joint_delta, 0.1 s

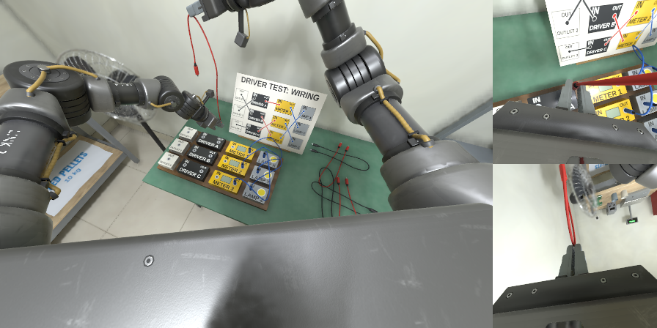R joints 80 6 -37 85 -69 -30 86, 668 78 560, 55 74 -39, -81 59 -1, 2. L joints 87 19 -117 79 -29 -2 98, 656 68 160, 32 -44 -84, -80 -60 1, 12. Torso joints 875. Base. Camera 118 -4 733, 48 -5 -87, -9 -100 0

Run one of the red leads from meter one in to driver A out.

R456540497551486508485498 L486495500526519496465488 B500500500
